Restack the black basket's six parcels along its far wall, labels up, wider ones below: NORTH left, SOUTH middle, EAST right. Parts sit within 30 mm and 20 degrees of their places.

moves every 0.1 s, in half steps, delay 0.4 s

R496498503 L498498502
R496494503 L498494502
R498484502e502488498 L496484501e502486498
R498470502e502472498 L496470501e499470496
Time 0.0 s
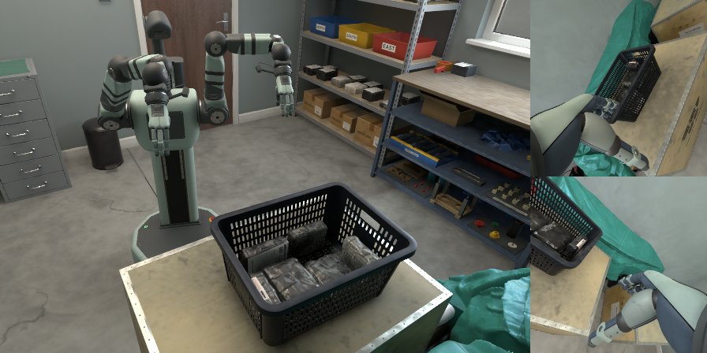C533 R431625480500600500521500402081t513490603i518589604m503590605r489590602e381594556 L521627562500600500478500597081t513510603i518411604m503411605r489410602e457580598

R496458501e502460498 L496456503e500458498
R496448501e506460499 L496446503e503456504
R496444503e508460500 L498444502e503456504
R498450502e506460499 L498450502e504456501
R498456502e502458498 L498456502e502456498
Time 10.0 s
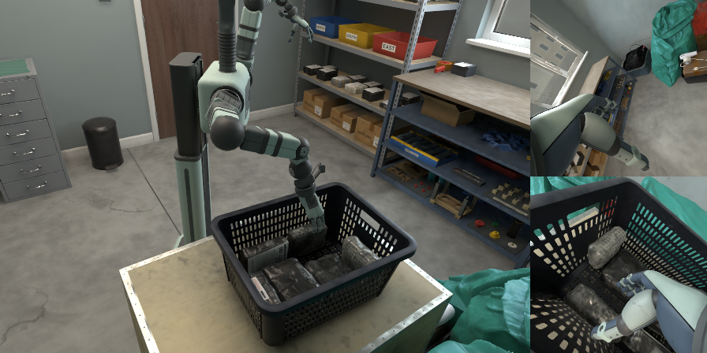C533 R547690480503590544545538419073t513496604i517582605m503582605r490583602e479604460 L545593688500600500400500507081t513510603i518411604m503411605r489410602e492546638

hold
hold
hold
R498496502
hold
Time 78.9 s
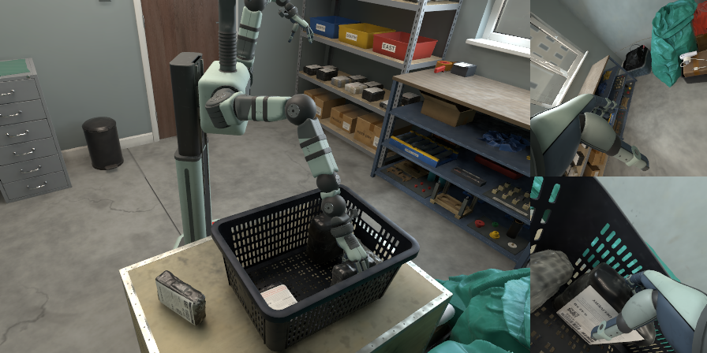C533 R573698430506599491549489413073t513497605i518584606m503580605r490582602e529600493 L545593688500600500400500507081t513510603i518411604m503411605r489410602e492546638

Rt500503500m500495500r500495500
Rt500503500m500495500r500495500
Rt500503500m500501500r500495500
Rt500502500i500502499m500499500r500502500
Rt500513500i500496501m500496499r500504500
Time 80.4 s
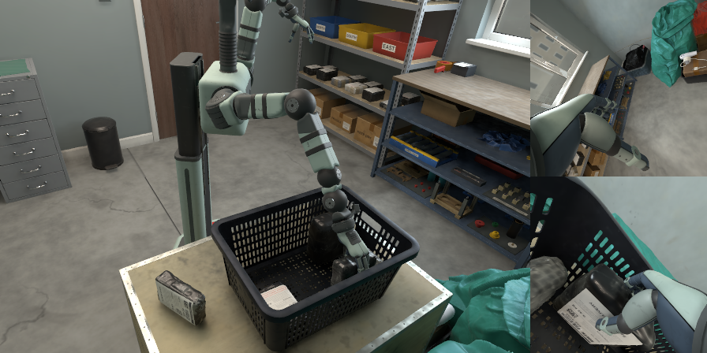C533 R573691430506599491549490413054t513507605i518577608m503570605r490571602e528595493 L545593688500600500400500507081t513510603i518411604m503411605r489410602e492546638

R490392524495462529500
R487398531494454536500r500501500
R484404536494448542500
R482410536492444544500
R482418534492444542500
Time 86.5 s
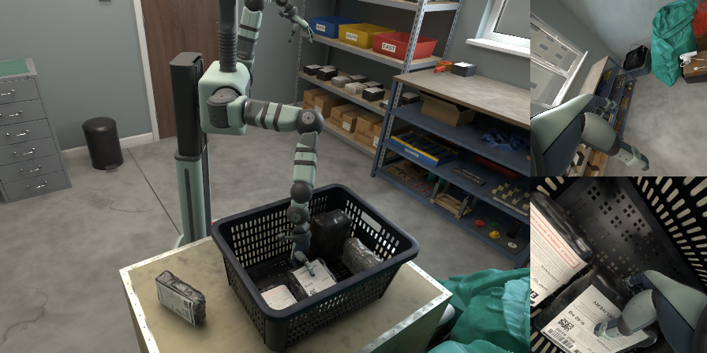C533 R541717440540554426474584547067t511500605i517584606m503576606r489578603e539617508 L545593688500600500400500507081t513510603i518411604m503411605r489410602e492546638

R482504514511498506500i500508495m501500500r500501500
R488502502507498503500i500507496m500498500r500499500
R498500488504498501500t500501500
R505500483502500500500
R507500482i501503499
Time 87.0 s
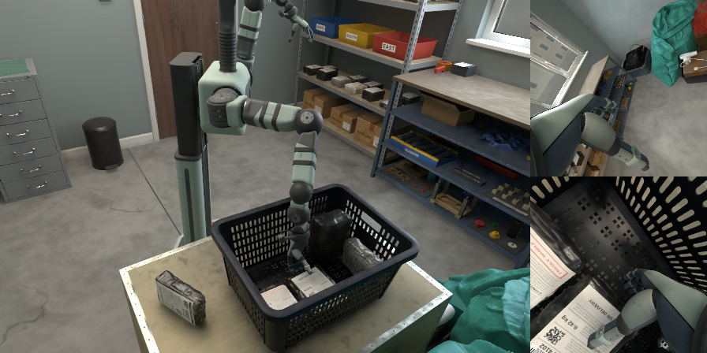C533 R538719444537564433469577556081t513488603i518600596m503592605r489592602e539616506 L545593688500600500400500507081t513510603i518411604m503411605r489410602e492546638

R505502485i502500501
Ri502498503
Ri501495504
Ri501494504
Ri501494504
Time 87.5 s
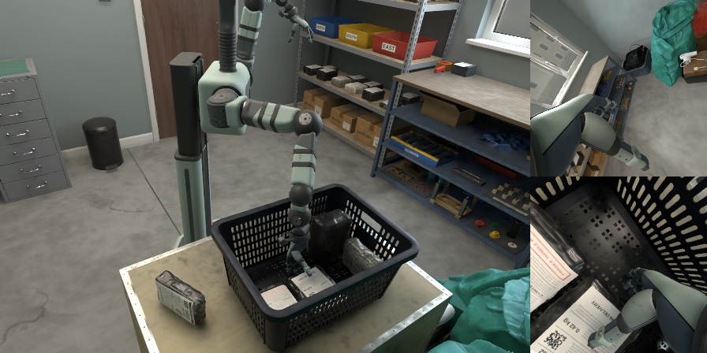C533 R537719443536569437466572560081t513489602i517609591m503590604r489591602e537616502 L545593688500600500400500507081t513510603i518411604m503411605r489410602e492546638

Ri501495503
hold
hold
Ri499499501
hold
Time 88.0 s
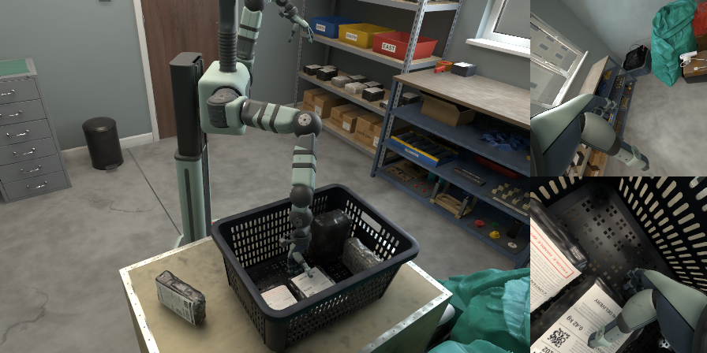C533 R538719442535569437466572560081t513489602i518605594m503590604r489591602e537616502 L545593688500600500400500507081t513510603i518411604m503411605r489410602e492546638

hold
Ri499500500
hold
hold
Ri499501499
hold
hold
Ri499501499
hold
Ri499502499
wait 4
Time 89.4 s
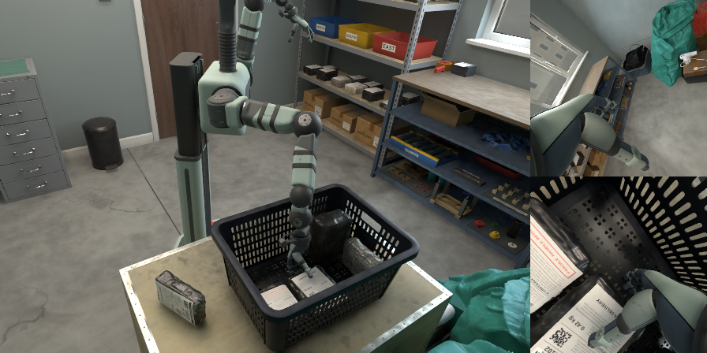C533 R538719442536569437466573560081t512489603i518602596m503590604r489591602e537616502 L545593688500600500400500507081t513510603i518411604m503411605r489410602e492546638

hold
Ri499502499
hold
hold
hold
hold
Ri499503498
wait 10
Ri498503498
hold
hold
hold
Ri499503499
hold
hold
Ri500503498
hold
hold
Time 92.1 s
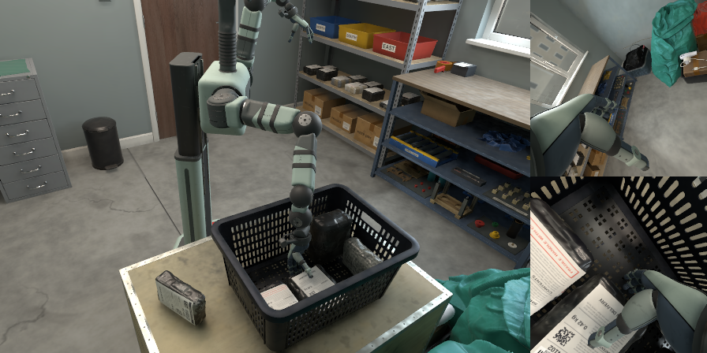C533 R538719442536569437466573560081t512489602i517603596m503590604r489591602e537616502 L545593688500600500400500507081t513510603i518411604m503411605r489410602e492546638

hold
hold
hold
hold
hold
hold
hold
Ri500502498
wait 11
Ri500502499
hold
hold
hold
hold
Ri500502499
Ri500502499
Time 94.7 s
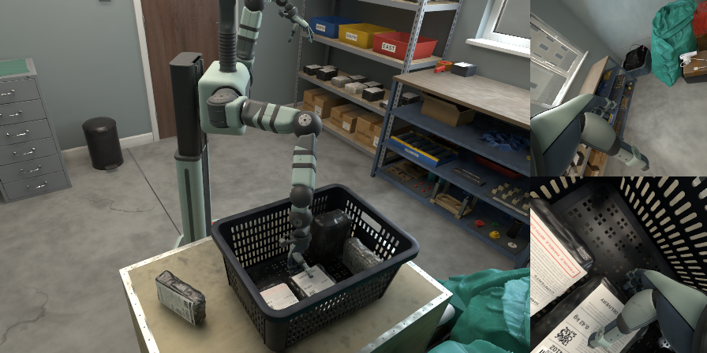C533 R538719442536569437466573560081t512489602i518603595m503590604r489591602e537616502 L545593688500600500400500507081t513510603i518411604m503411605r489410602e492546638

Ri500502500
hold
hold
hold
hold
hold
Ri500503498
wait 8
Ri500502497
hold
hold
hold
Ri500502499
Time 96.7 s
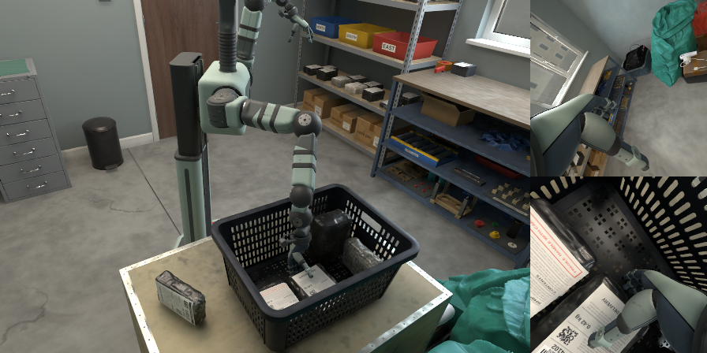C533 R538719442536569437466573560081t512489602i518603596m503590604r489591602e537616502 L545593688500600500400500507081t513510603i518411604m503411605r489410602e492546638

hold
Ri500502500
hold
hold
hold
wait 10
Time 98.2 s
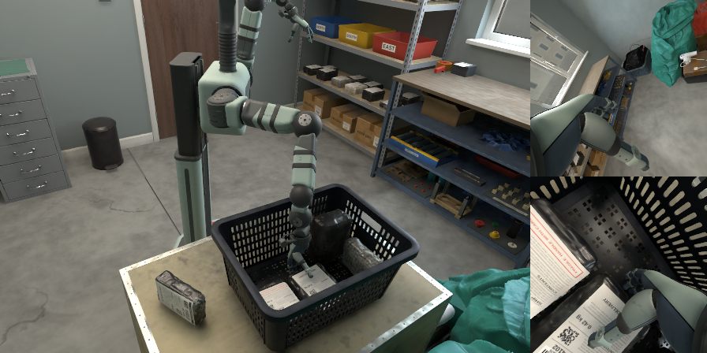C533 R538719442536569437466573560081t512489602i518603595m503590604r489591602e537616502 L545593688500600500400500507081t513510603i518411604m503411605r489410602e492546638

hold
Ri499503499
hold
hold
hold
R500502500
hold
Ri500503498
hold
hold
hold
hold
hold
Ri500502498
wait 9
Ri499502499
hold
hold
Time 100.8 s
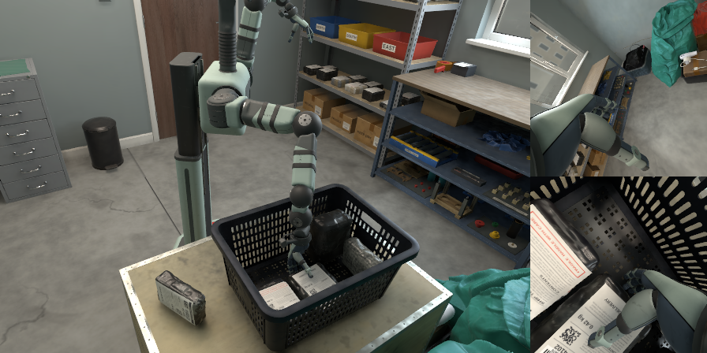C533 R538719442536569437466573560081t512489602i518603595m503590604r489591602e537616502 L545593688500600500400500507081t513510603i518411604m503411605r489410602e492546638

hold
hold
hold
hold
hold
hold
hold
Ri500502499
hold
hold
Ri499502499
hold
Ri499502499
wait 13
Ri500502499
hold
R498490502i500498502m500498501r500497500
R494460509t500502501i500494504m500496501r500495500
R488428512500504498500i500490506r500495500
R483404509504512497500t500503501i500489506m500496500
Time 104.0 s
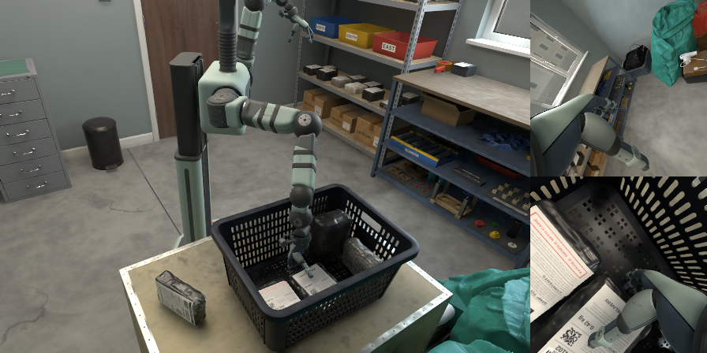C533 R538719442536569437466573560081t512489602i518603595m503590604r489591602e537616502 L545593688500600500400500507081t513510603i518411604m503411605r489410602e492546638

R479392498507522497500i500489506
R473386487513534495500t500502501i500490504
R463388478519548494500i500496502
R456390474523558494500i500498501
R452394470525562493500t500502500i500498500
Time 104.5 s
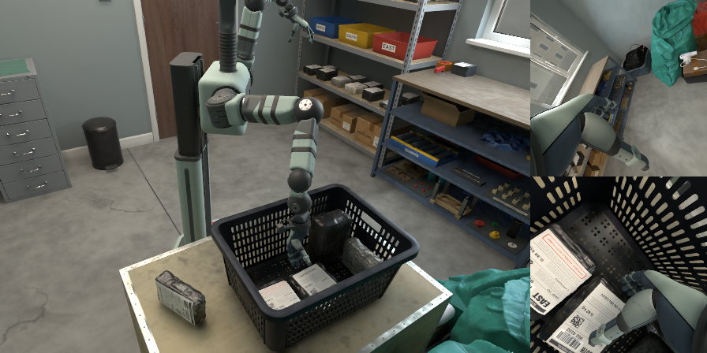C533 R535704444533569436471572563081t513491604i518593602m503586605r489585602e537606505 L545593688500600500400500507081t513510603i518411604m503411605r489410602e492546638

R445402466526562495500
R437416459524556500500t500501500i500499500
R427436449523548506500
R417456438524540510500
R409474429523534516500
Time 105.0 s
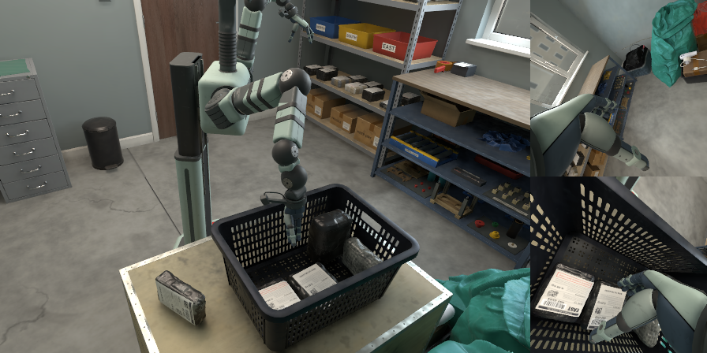C533 R525676438508580441508559580078t513494604i517584605m503585605r489585602e524582498 L545593688500600500400500507081t513510603i518411604m503411605r489410602e492546638

R402484423524528520500
R398488421524526520500
R396492422522524520500
R399496425520522519500
R403502437519520517500e430618454
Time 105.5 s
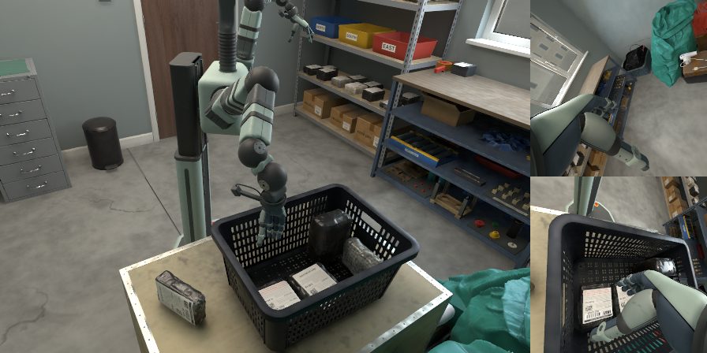C533 R504664424481590461536543583078t513494604i518584605m503585605r489585602e501577479 L545593688500600500400500507081t513510603i518411604m503411605r489410602e492546638

R407514458520518508500
R419522481516514501500
R442522497509508496500e478578492
R467516506503502495500
R478514510501500494500
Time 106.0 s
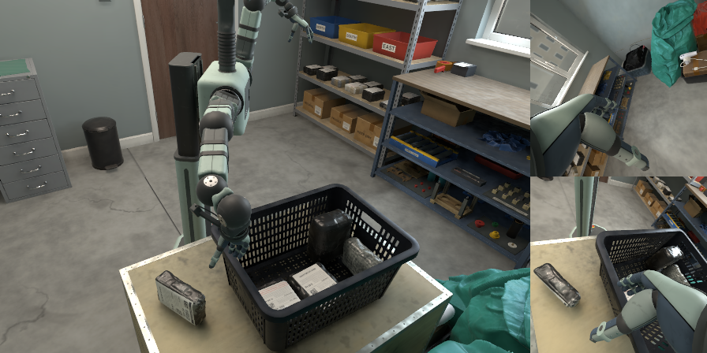C533 R481664406462591484545534583078t513494604i518584605m503585605r489585602e473601460 L544592688500600500400500507081t513510603i518411604m503411605r489410602e492546638

R482514512501500494500
R482516512503500495500
R483516509503500495500
R484516511503500495500
R484518511503500493500e490522502
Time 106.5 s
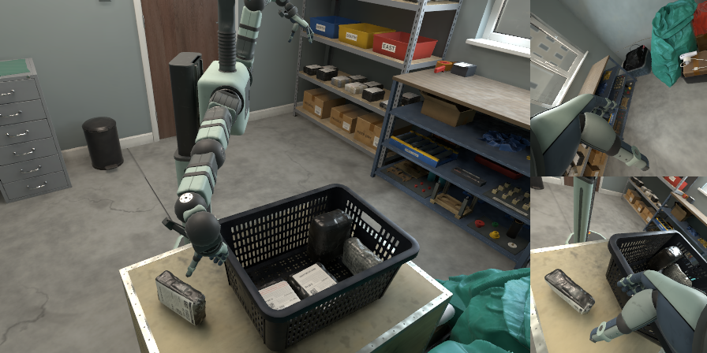C533 R467670405465594495552524582078t513494604i518584605m503585605r489585602e467620458 L545593688500600500400500507081t513510603i518411604m503411605r489410602e492546638

R482518514503500493500e482512503
R479522516503500493500e478508502
R475528521502500489500e472512503
R473528519502500487500e471512506
R475526519502500489500e473510507
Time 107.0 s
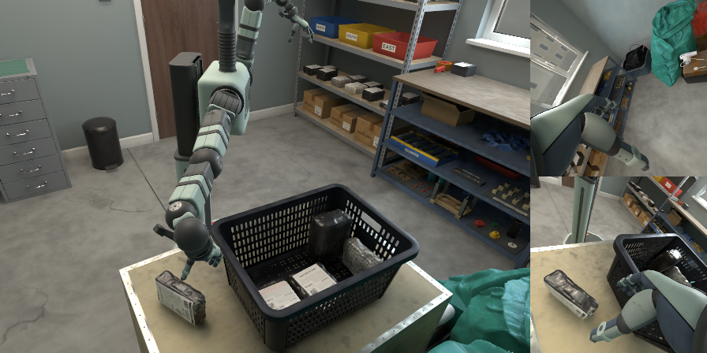C533 R464674407469595498553519582078t513494604i518584605m503585605r489585602e465628458 L545593688500600500400500507081t513510603i518411604m503411605r489410602e492546638

R475528521502500489500e473512507
R474532523504500487500e471512507
R461550532505500483500e456512514
R449568540506500478500e446508514
R454570535505500481500e454502513
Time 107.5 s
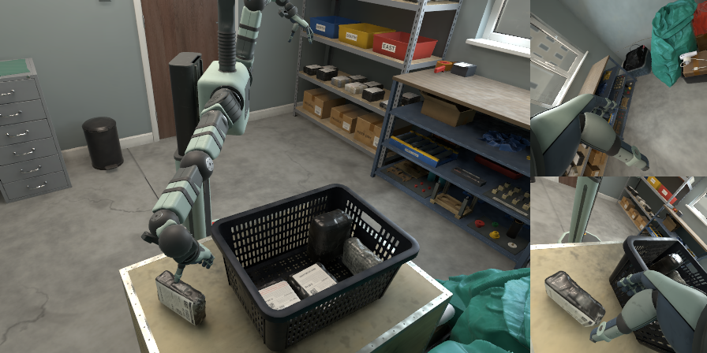C533 R457681411477597500555513583078t513494604i518584605m503585605r489585602e458631460 L545593688500600500400500507081t513510603i518411604m503411605r489410602e492546638

R468558522504500487500e475500509
R484540511501500494500
R495522505
R500510502
hold
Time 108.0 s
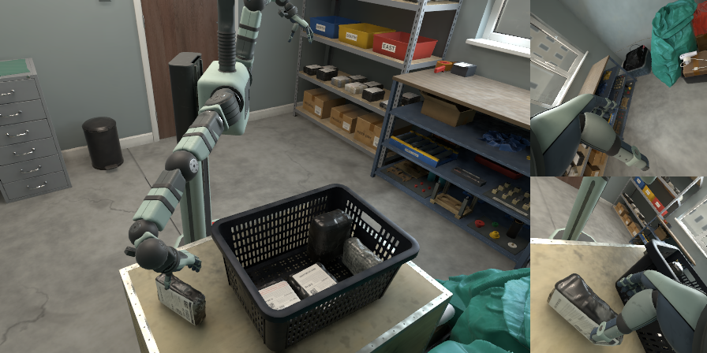C533 R447696419493600504556501583078t513494604i518584605m503585605r489585602e447633462 L544593688500600500400500507081t513510603i518411604m503411605r489410602e492546638

hold
hold
hold
hold
R502498502
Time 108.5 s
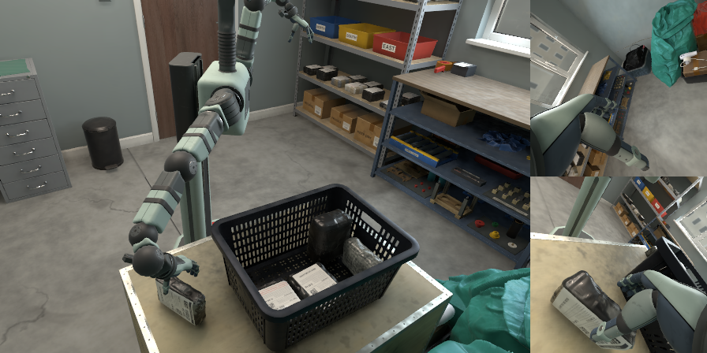C533 R446701420494600504556500583078t513494604i518584605m503585605r489585602e446633463 L544593688500600500400500507081t513510603i518411604m503411605r489410602e492546638

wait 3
R501512504
R501526504502498500500
R498534502
R498534500
R498530500
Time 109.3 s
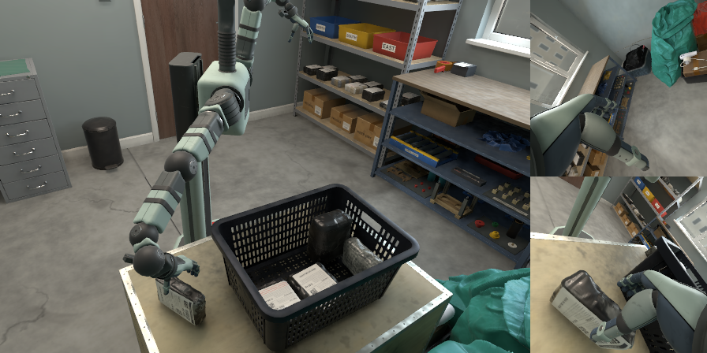C533 R447701420494600504556500583078t513494604i518584605m503585605r489585602e447633463 L545593688500600500400500507081t513510603i518411604m503411605r489410602e492546638

R496528501e521534504
R498520500e524538508
R500510502
hold
hold
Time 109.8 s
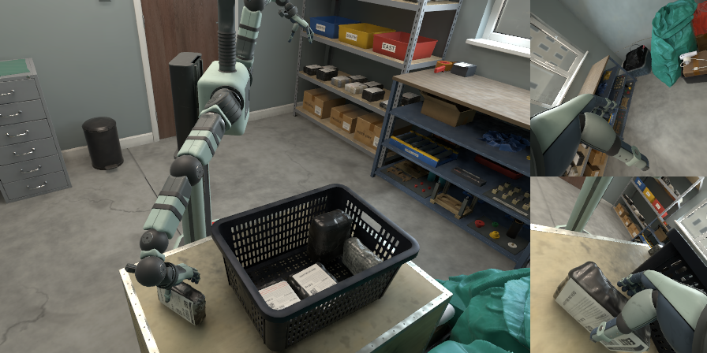C533 R447710420495600505556499583078t513494604i518584605m503585605r489585602e450636462 L545593688500600500400500507081t513510603i518411604m503411605r489410602e492546638

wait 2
R500498502t500502500i500499500m500498500r500497500
Rt500506500i500495500m500495500r500494500
Rm500495500r500494500
Rt500505500i500496500m500495500r500494500
Rt500506500i500496500m500495500r500494500
Rt500506500i500496500m500495500r500494500
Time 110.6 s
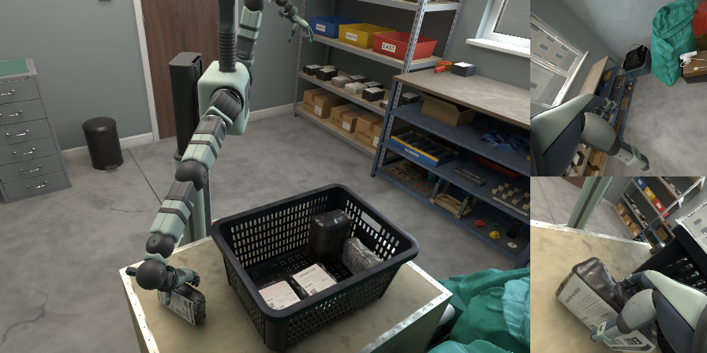C533 R447712420494600505555499583077t513494604i517584605m503584605r489584602e453641463 L545593688500600500400500507081t513510603i518411604m503411605r489410602e492546638

Rt500506500i500496500m500495500r500494500
Rt500505500i500496500m500495500r500494500
Rt500505500i500496500m500495500r500495500
Rt500505500i500496500m500495500r500495500
Rt499500500i500496500m500495500r500495500
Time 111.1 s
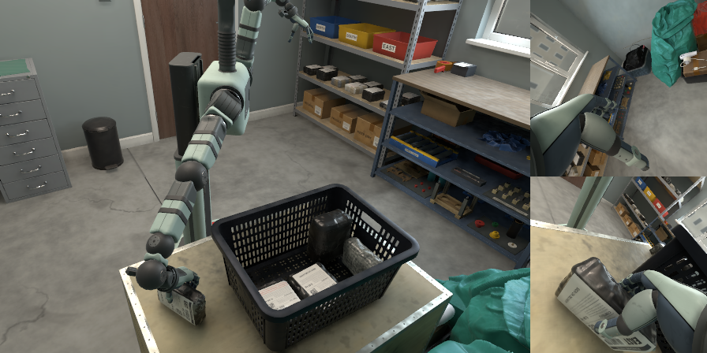C533 R447712420494600505555499583060t513504604i517576605m503576605r489574602e453641463 L545593688500600500400500507081t513510603i518411604m503411605r489410602e492546638

Rt500499500i500496500m500495500r500500501
Ri500495500m500501500r500501500
Ri500495500m500501500
Rt500504500i500499500m500499500r500499500
Rt501516499i500493499m500494499r500498500
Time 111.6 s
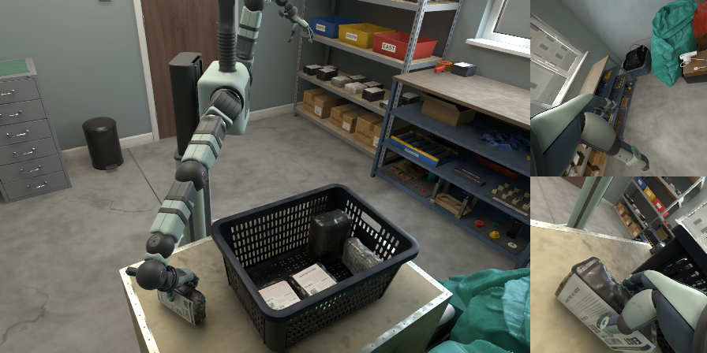C533 R447712420494600505555499583049t513508604i517570605m503569605r489568602e453641463 L545593688500600500400500507081t513510603i518411604m503411605r489410602e492546638

Rt502526496i500487498m500492499r500497500
Rt502530494i500484497m500491498r500496500
R500496502
R502482491496500503500t502530493i500482497m500489498r500495499e493486497
R508464480493498505500e493474495
R513462471489496508500
R515470471487496508500
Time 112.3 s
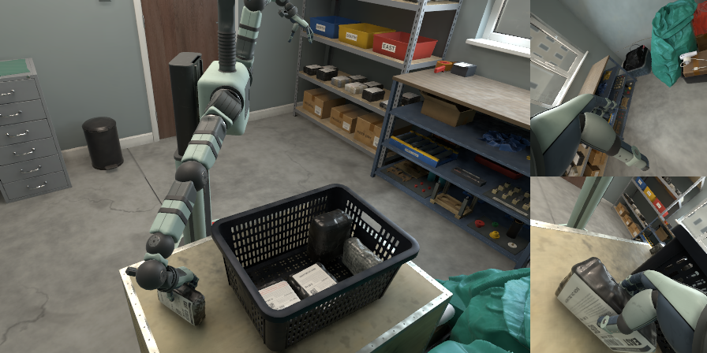C533 R447712420494600505555499583045t513510605i517567605m503567605r489567602e453641463 L545593688500600500400500507081t513510603i518411604m503411605r489410602e492546638

R513480469488498510500e527494491
R514482469488496510500e537496491
R516478466486496513500e539488491
R519468458483498515500t500530493m501491498r501496500e530496496
R522462453479500518500e522496496
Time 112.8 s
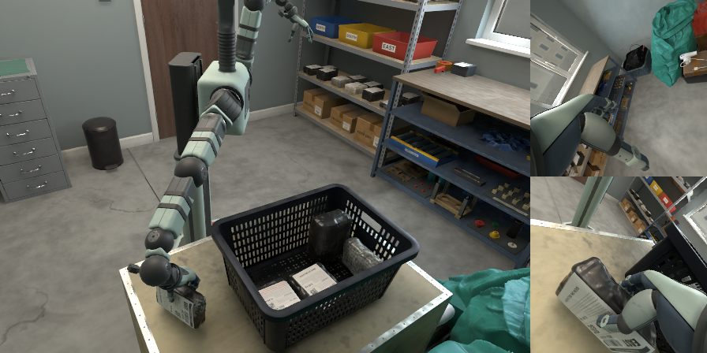C533 R449707414489599499554507584044t514510605i518566606m503566605r489566602e454637462 L544593688500600500400500507081t513510603i518411604m503411605r489410602e492546638

R528452454477500521500e516458487
R535436461478502522500e522398486
R542424472478504522500e536374485
R551410478478508522500e555380498
R554396482476510525500e565392508
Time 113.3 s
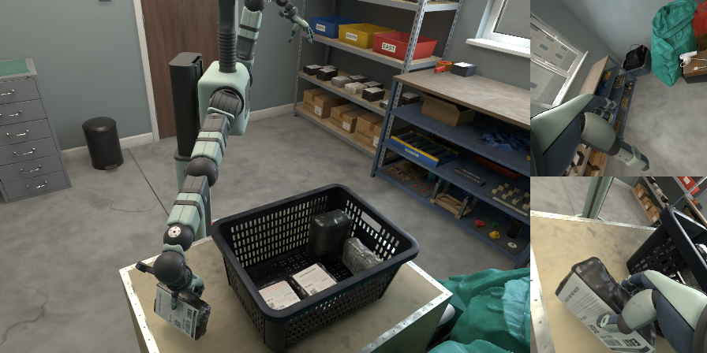C533 R454702403477596485550525583044t514510605i518566606m503566605r490566602e462636460 L545593688500600500400500507081t513510603i518411604m503411605r489410602e492546638

R556386481474510525500
R554384482475510527500
R554386482475510527500
R554390484476512525500
R557402498479512520500
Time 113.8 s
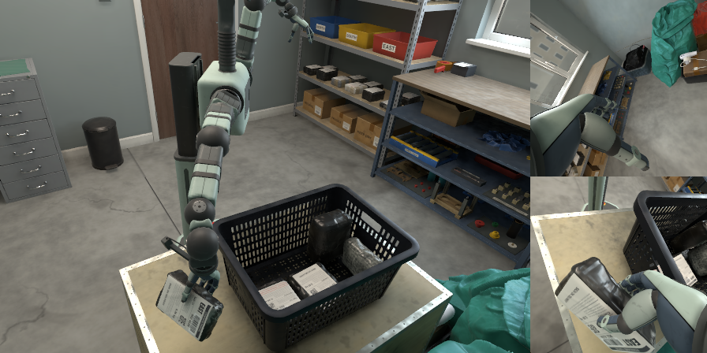C533 R464682394456584469545551573044t513510605i518566606m504567606r490567602e472608459 L545593688500600500400500507081t513510603i518411604m503411605r489410602e492546638

R559418513485512515500
R566438536493512505500
R570458558501514496500
R572476578508514488500
R576488590511514484500
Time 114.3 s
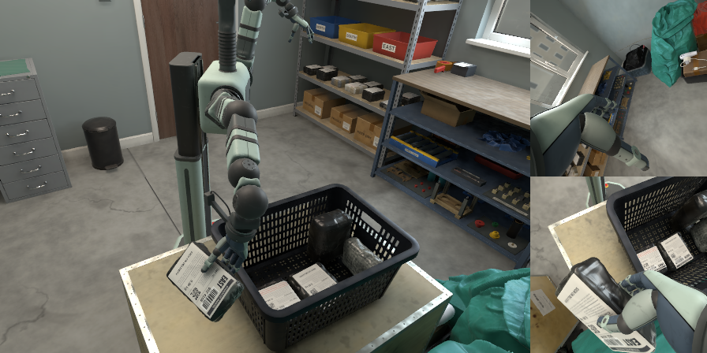C533 R478653389436564458538574556044t513510605i518566606m504567606r490567602e489593465 L545593688500600500400500507081t513510603i518411604m503411605r489410602e492546638

R577494595513514481500
R577496595513514481500
R574502590511514484500
R572512578509512484500
R564532557504510489500
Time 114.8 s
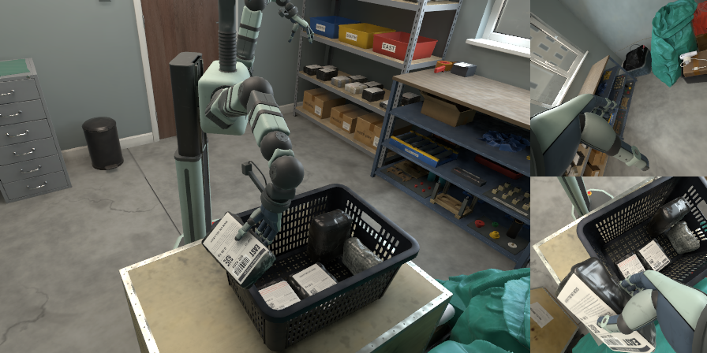C533 R496644405434567467547572552044t513510605i518566606m504567606r490567602e497580475 L545593688500600500400500507081t513510603i518411604m503411605r489410602e492546638

R553554535495510497500
R545578510489508504500
R539598491481506510500
R530610478478506514500
R526616475477504517500
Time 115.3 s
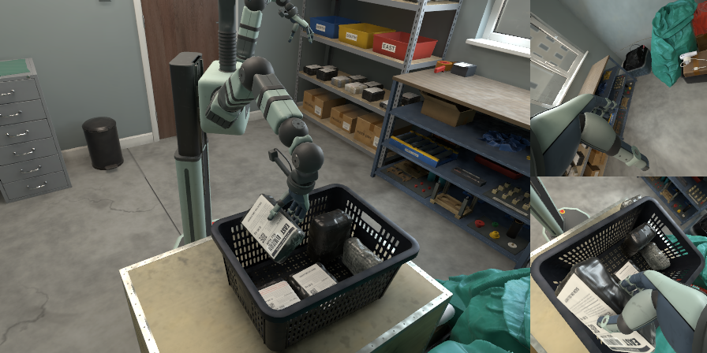C533 R515648426441578480561560551044t513510605i518566606m504567606r490567602e497572482 L545593688500600500400500507081t513510603i518411604m503411605r489410602e492546638

R522612478477502519500
R517604483477502521500
R508586490481502520500
R504566497485500519500
R500542502490500514500
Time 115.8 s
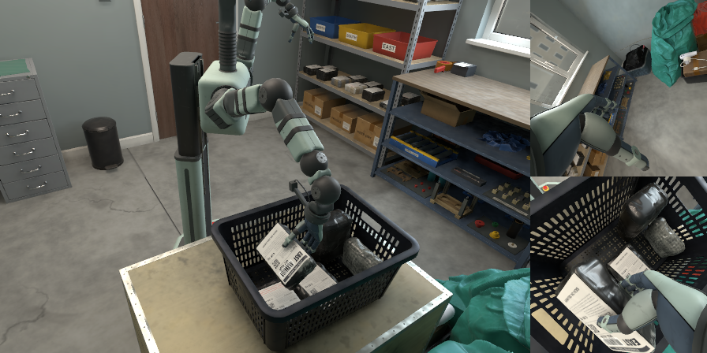C533 R524670424433570474559571539044t513510605i518566606m504567606r490567602e512587480 L545593688500600500400500507081t513510603i518411604m503411605r489410602e492546638

R499526504494500509500
R497510505
R496500503498498502500
R498496502
hold
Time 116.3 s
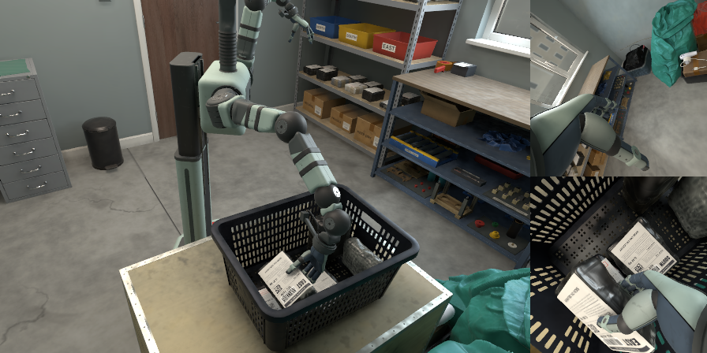C533 R527694420422551464544586525044t513510605i518567606m504567606r490567602e523609481 L545593688500600500400500507081t513510603i518411604m503411605r489410602e492546638

hold
R494514503497498505500
R491538504496496511500
R491546504496496511500
R496536503497498507500
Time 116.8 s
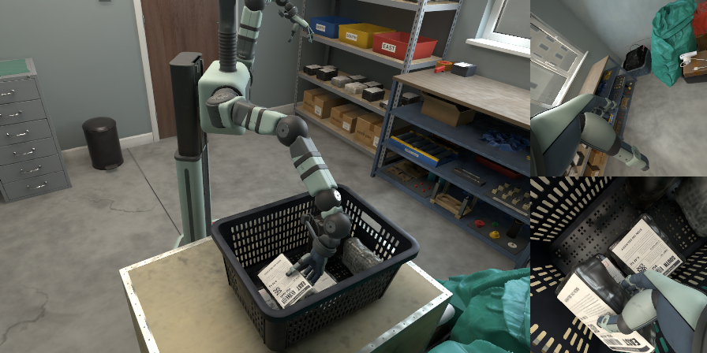C533 R527696420421549463542587524044t513510605i518567606m504567606r490567602e523611482 L545593688500600500400500507081t513510603i518411604m503411605r489410602e492546638

R498518502
hold
hold
R496502501
Rt501526494i499486497m500492498r500496499
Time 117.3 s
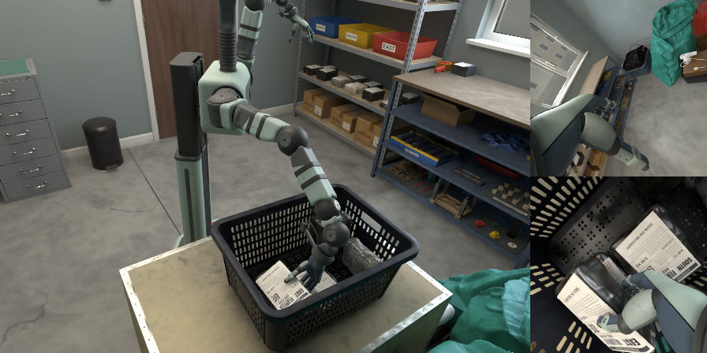C533 R526703420419543460537590523044t513510605i518567606m504567606r490567602e525620482 L545593688500600500400500507081t513510603i518411604m503411605r489410602e492546638

R496502501t500511499i499494499m500497499r500498500
R494504499503500495500t500501500i500501500m500501500r500501500
R489500496506500489500t500500501
R484494491509500482500t501500500i501501500m500501500r500501500
R487492494510500480500t501500500i500501500m500501500r500501500
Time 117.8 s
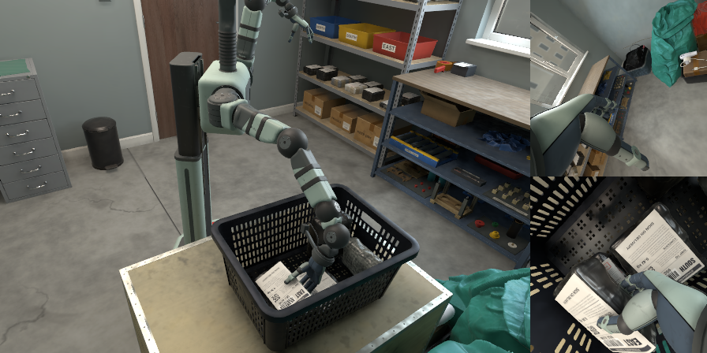C533 R526704420418542460536591522044t513509605i518566606m504566606r490566602e525622483 L545593688500600500400500507081t513510603i518411604m503411605r489410602e492546638

R496494499512500477500t500499500i500502500m500502500r500503500
R507498507510500480500t500495500i500505500m500506500r500506500
R517500513509500482500t500493499i500509499m500510499r500510499
R519500517507498482500t500492499i499512499m500510499r500510500
R518498519505496483500t500492500i499513499m500510500r500510500
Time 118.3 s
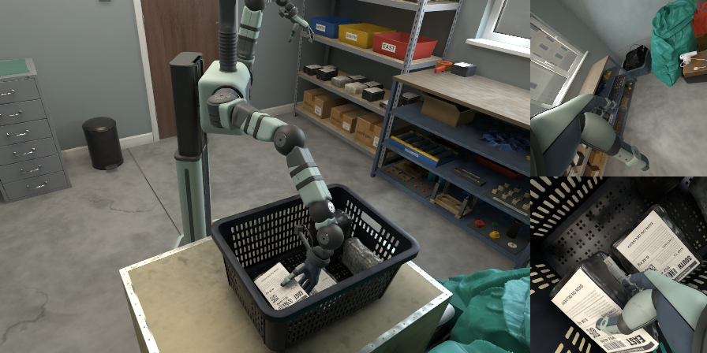C533 R524705419423552463544585527049t513507605i518569606m504569606r490569603e521617479 L545593688500600500400500507081t513510603i518411604m503411605r489410602e492546638

R509492515500496488500t500491500i499510499m500510500r500509500
R496488509497496493500i500505500m500508500r500508500
R484488499i500500501m500504500r500504500
R476494492m500501500
R473498487m500499500r500499500
